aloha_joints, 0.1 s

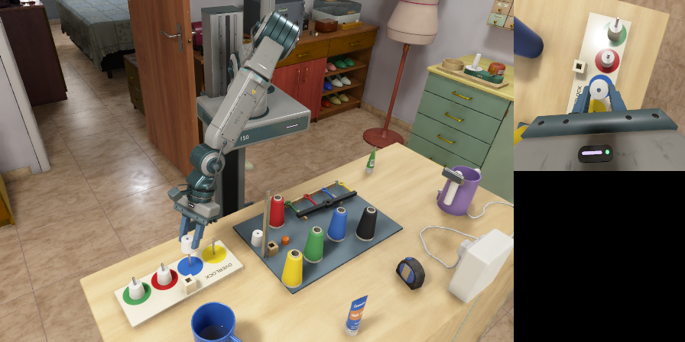R joints 12 54 -37 102 -118 -19 -24, 503 -398 113, 17 -34 -92, -89 -45 0, 33. Torso joints 599. Base. Camera 1194 -601 839, -71 41 -58, 48 88 3
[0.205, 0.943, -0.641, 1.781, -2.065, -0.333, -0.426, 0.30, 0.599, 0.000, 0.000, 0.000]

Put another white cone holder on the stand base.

[0.216, 0.947, -0.627, 1.781, -2.056, -0.322, -0.439, 0.25, 0.599, 0.000, 0.000, 0.000]
